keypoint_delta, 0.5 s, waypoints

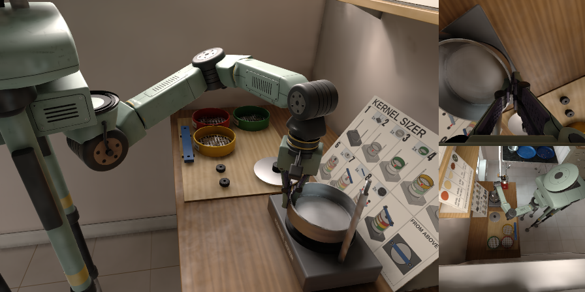R 170 467 515, -2 100 1, -94 -3 34, 3. Base. Camera 593, 1 54 84, 100 -1 0

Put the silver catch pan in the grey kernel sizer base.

R501509501498499501507500498 B500500500
